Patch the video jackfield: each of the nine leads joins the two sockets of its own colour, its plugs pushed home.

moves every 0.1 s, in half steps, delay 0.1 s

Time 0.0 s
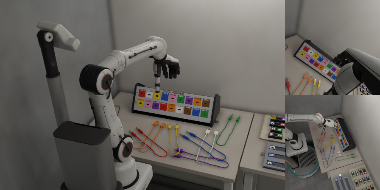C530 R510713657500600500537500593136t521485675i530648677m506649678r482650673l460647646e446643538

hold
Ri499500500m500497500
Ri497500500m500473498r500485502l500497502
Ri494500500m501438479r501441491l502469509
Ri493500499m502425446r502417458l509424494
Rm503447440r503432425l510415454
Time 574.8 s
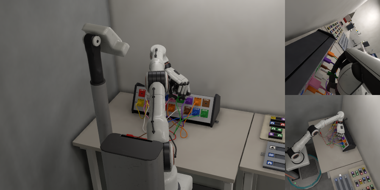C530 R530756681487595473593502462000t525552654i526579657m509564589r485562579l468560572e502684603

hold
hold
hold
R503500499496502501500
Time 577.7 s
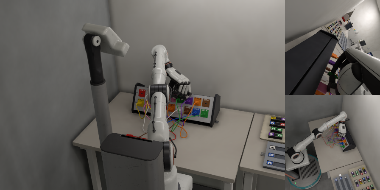C530 R532759686486594469591500459000t523552654i526579657m509564589r485562579l468560572e504706612

hold
R503500497500500500500t505521489i505480486
R504502499t505524487i505477484
R507502498t506526486i506475483
R507504498
R505504498
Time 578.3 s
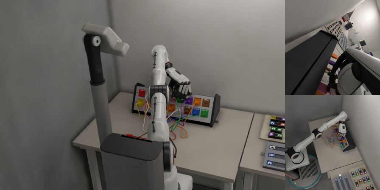C530 R533759686486594469591500459000t523552654i526578657m509564589r485562579l468560572e504707612

R505506498t506526485
hold
hold
hold
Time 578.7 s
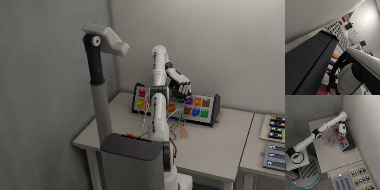C530 R533760686487594469591499459000t523551655i526578657m509564589r485562579l468560572e504708612

hold
R503502497t503514493i503487492
R501500496t500501500i500499500l500500501
Rt500499500i500501500l500500501
R499500496t500498500i499502500l501500500
Rt500498500i499503500l501500500
R500498494t500497500i499504500
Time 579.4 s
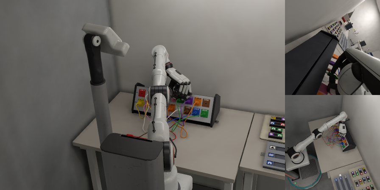C530 R533760686487594469591499459000t523550655i526578657m509564589r485562579l468560572e504708612

R498496493t500491501i498512500m500500503r501497504l501497503e500486494
R497496490t501491500i498513500m500498510r500498504l501499503e500470489
R498492487504502499500t501492500i498513501m500497511r500499507l501499506e498440482
R497496484509502499500i499509502m500499511r500499504l501499504
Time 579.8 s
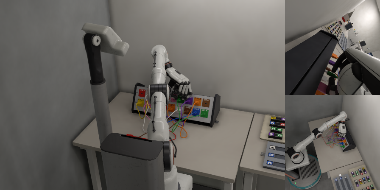C530 R532759685487594469591499459013t524542655i525589656m509562596r486560583l469558575e504701610

R494494481518502498500t501499500i500503501r501496506l502497505
R492492480522502497500t500504500i500497500m499500504r500497505l501498505
R490492480527504497500t500505500i500496500r500499506l501498504
R490492480527504497500i500495500m500500501r500500503l501500503
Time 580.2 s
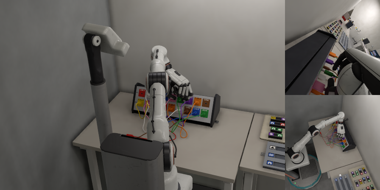C530 R532759683488597479591502458016t525540654i524593657m509562604r486556589l470555581e503684603

R491492482520504497500i500496500r500501502
R495494485513502498500i500496500r500501501l500501501
hold
Rr500500501
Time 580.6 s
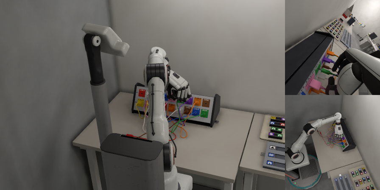C530 R530758680490599494590507457009t524544655i525589657m509561605r486557593l470555584e501670593

R503498499502502501500i500499499
Ri500500499
R501498496500500500500
hold
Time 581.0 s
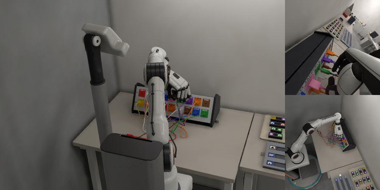C530 R530758680489599495590508456009t524544655i525587656m509561605r486557594l470555584e501669592

R501498498
Rt500502500i500499500
Rt500505500i500496500
R503500499
R503502499t500504500i501495500
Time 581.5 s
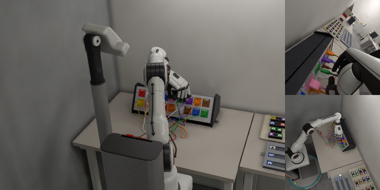C530 R530758680489599495590507457005t524548655i525586656m509562605r486557594l470555584e501669592

R503502499t500503500i501495500
R503500499
Rt500503500i500495500
R501498498501500498500t500503500i500495500
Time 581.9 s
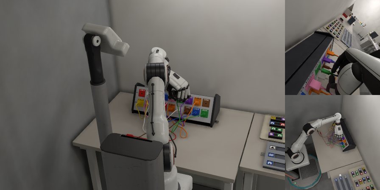C530 R530758681489599495590507457000t524551655i526581656m509562605r486557594l470555584e502670593

R501498498t500504500i500495500
R502500501t500504500i500498500
R505500504t500503498i500497498
R505504510t502513493i503486492m500500497r500500497l501501498
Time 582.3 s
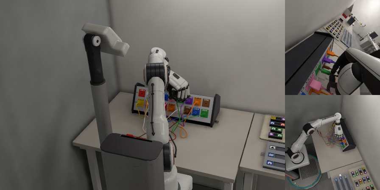C530 R530758681490599495590507457000t524554655i526578657m509562605r486557594l470555584e501670593

R505506515t504522487i505477485m500499495r500500496l501501496
R504508518t505526484i506474482m500500495r500500496
R505510521t505525486m500500495r500500496l501501496
R505510523502498501500i506474483m500500495r500500496l501501497
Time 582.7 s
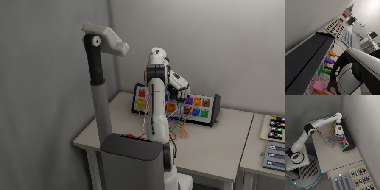C530 R531760683490599495590506456000t523557653i526577656m509561600r486557590l470556581e502673596

R503510522m500500496r500501496l501501497
R505508521m500500496r500501496l500501497
Rm500500496r499501496l500501497
R505506515m500500496r499501496l500501497
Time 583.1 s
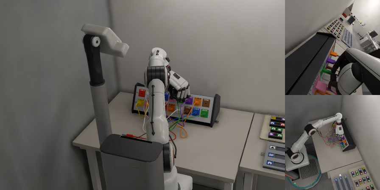C530 R531760685490599496589507455000t523558652i526578657m509562595r486558585l470558577e502675597

R506502508
R505500504i506473482m500502498r500501497l500501498
R504498501
R504498501m500502498r500502498
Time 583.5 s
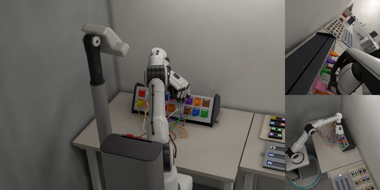C530 R531760685491599496589507456000t523558653i526578657m510563590r486559581l469559573e502673596

hold
hold
R504498501t505521488i505475483m500500501
R502498501t504510494i503487491m500499506r500500504l501499502
R501494498t502493500i500504497m499499508r500498506l501498506
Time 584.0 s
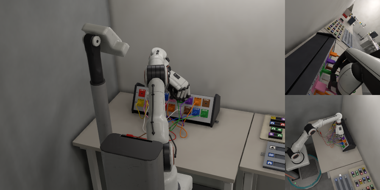C530 R531760684490599496590507456000t523558653i526578657m510564589r486560579l469560573e502673596

R499486496t501485502i498513499m499497512r500497511l501498506
R496472492501496498500t501484502i498514500m500499509r500499506
R490460486502490494500t500490502m500500507r500500503l500499502
R478454479507480487500t500497501i500502501r500500503l500499502
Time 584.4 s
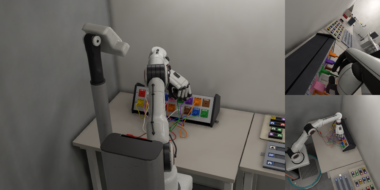C530 R531758684491599496590506457009t525545654i525589656m509561602r486557589l470557579e501671594

R462452474512470479500t500501500m500500502l500500502
R445462468515460476500t500501500r500500503l500500502
R433476462517454476500r500500502l500500502
R422490456516450478500l500500502
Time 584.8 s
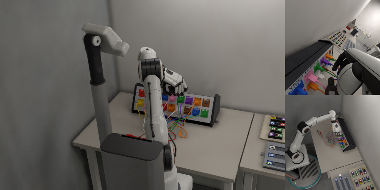C530 R524749679505600503598496478013t525542655i525591657m509562605r486557592l469557581e495658580

R410500449517448483500l501500502
R403512445515446486500l501499501
R398522441516442491500l501499501
R396532440515440495500
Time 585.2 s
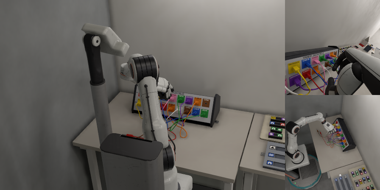C530 R505748670514597520597482516013t525542655i525591657m509562605r486557594l470556584e490646558

R400540441511440498500
R400550441506436500500
R406556448502438505500
R411562452497440508500
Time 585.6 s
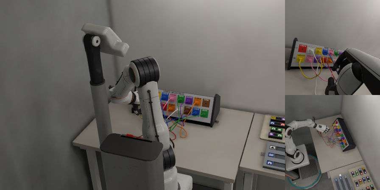C530 R482757658505594534578475557013t525542655i525591657m509562605r486557594l470556584e491641542

R416568456492440510500
R421572460490442511500
R433570466487452508500
R450560474487462508500
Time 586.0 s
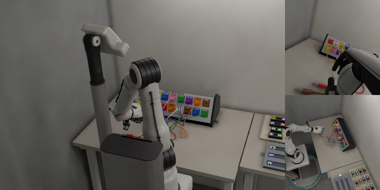C530 R461772648486595529546480586013t525542655i525591657m509562605r486557594l470556584e492641540

R467544484489474507500
R484526490492486504500
R496508499
R502500501
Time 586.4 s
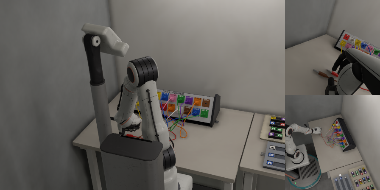C530 R452783642478596517527489596013t525542655i525591657m509562605r486557594l470556584e489642545

hold
hold
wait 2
R504498501
hold
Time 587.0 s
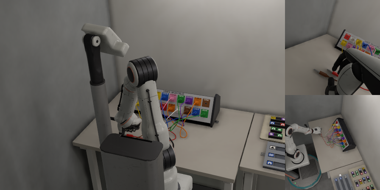C530 R452783643478596517527489596013t525542655i525591657m509562605r486557594l470556584e489642545

R502498501
hold
hold
R489504507502498501500
R476510513502496501500
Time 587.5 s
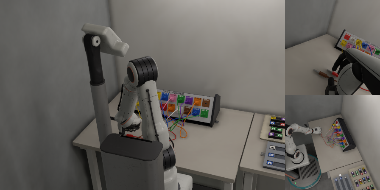C530 R451783644478596517527489596013t525542655i525591657m509562605r486557594l470556584e489642547

R466522518499496502500
R466530518499496502500
R477534511
R493532502502498501500
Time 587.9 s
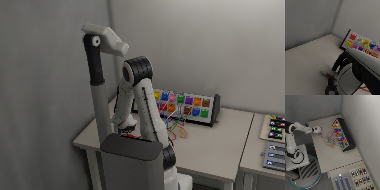C530 R445789647477596516524490596013t525542655i525591657m509562605r486557594l470556584e484645553

R503524499
R503514499
hold
hold
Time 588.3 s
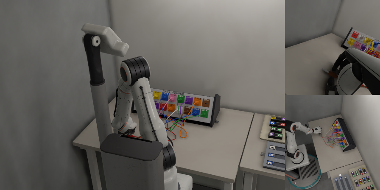C530 R444793647477596516524489597012t525543654i525591657m509562605r486557594l470556584e482647558

hold
Rt499504501i500495500
hold
Ri500495500
Rt500502501i501495500
Ri501495500
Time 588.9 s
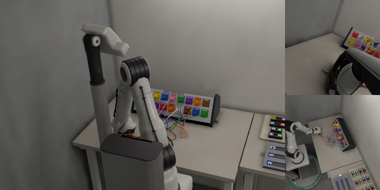C530 R444793647477596516524489597005t525547654i525585657m509562605r486557594l470556584e481647558

Rt500502501i501494500
Rt499503501i500494500
Ri500494500
Rt499500500i500498499
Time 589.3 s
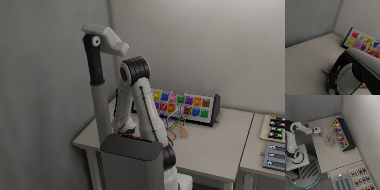C530 R444793647477596517524489596000t525549655i526579658m509561605r486557594l470556584e482647558

Rt500502498i501496497m500500498r500500498l500500498
Rm500500496r500500496l500500497
Rt500504499i501495498m500500496l500501497
Rm500500496r499501497l500501497
hold
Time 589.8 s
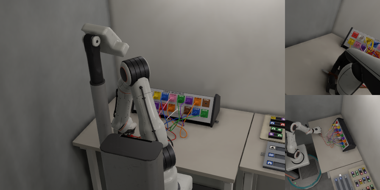C530 R444793647477596517524489596000t525549654i526579657m509562601r486557590l470556581e481647558

hold
R503498497t500504499r500500499
R503490497m500500501l501500501
R505474498500502500500r500500501
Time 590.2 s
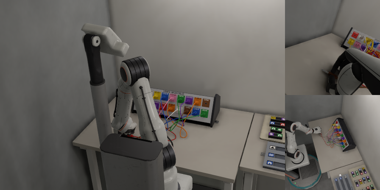C530 R445793647477596517524489596000t525549654i526578657m509562599r486558588l469557580e482647558

R511458498500506500500t500504499
R524444498501512498500t500505498i500496498
R537436496501520496500t501506498i501495498r500500499
R553432493499528496500i501494497m500500499l500500499
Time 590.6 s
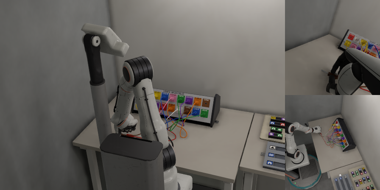C530 R447785647478596518529489595000t525550654i526578657m509562600r486558590l470557581e486644551

R565434489499534496500t501507498i501493497
R576432489498540493500t501508497r500500499
R585430487496544492500i502492496
R589434487494546494500t501509496
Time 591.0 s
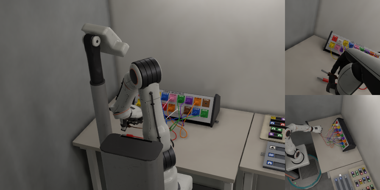C530 R463768646487596523555487583000t525550655i526578657m509562599r486558588l469557580e495640534

R596442487492548493500i502491495m500501499r500501499l501500499
R598448486487550493500
R605452486485552495500t501510495i501490494r500501499
R606456487483552494500
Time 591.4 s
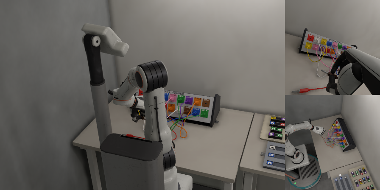C530 R482757643497598521577489563000t525551655i527578657m509562598r486558588l470557579e498639529

R606458487484550492500t501512495i501489494m500500499r500500499l500500499
R608460487483550494500
R609464492482550496500t502513494i503488493r500500499
R613474497484548498500
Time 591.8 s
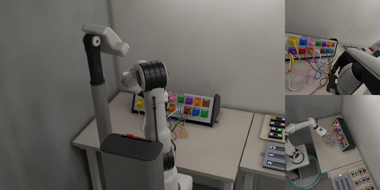C530 R508747639505600507596494527000t525551655i526578657m509563597r486558587l469557578e498639533

R618480501483546500500t502514493i503486492m500500499r500501499
R619488506482544502500
R621492511483544505500
R618498520483542505500t502515492i501485491m500500499r499500499l501501499
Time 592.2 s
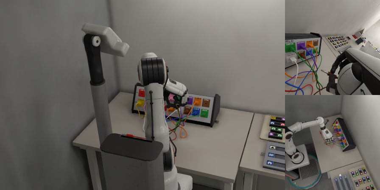C530 R530743640502600495600498498000t525551655i528578657m509563596r486559586l469557578e499641543

R610502530483538505500
R594516546484532503500t502517491i501484490m500500498r500500498
R577528559486524504500
R556538564489516502500t502518491i501483489l500500499
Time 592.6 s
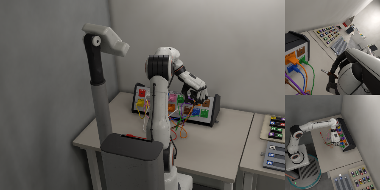C530 R552744646493598483595501470000t525551655i528578657m509563595r486559585l470558577e506649565

R540542561491510501500
R525534543494506498500t503519490i502482488m500500499
R515520524499502497500
R507508511t503520489i503481488r499501499l501500499
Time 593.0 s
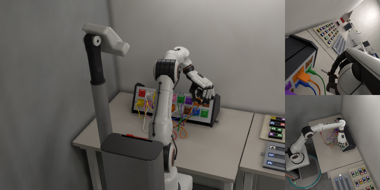C530 R561752659489596475592500460000t525551655i527578657m510563594r486559584l469558576e513663585

Rm500501499r499501498
Rt503519490i504482489m500501497r500501497l500501498
Rt503515492i503486492m500501496r500501497l500501497
Rt502513493i502487493r500501497
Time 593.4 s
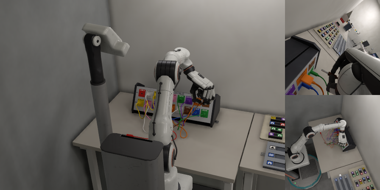C530 R562753660490597476592500461000t525551655i526578657m510564591r486560581l469558574e513665587

Rr499501498l500501498
R499498497
hold
R499498496
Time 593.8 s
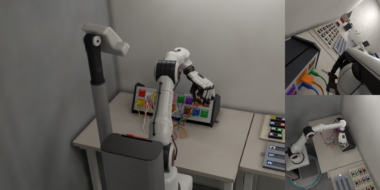C530 R562753660490597476592500461000t525551655i526578657m510564589r485561579l468560572e513665586

hold
hold
R507504511499500502500
R515512524497498503500
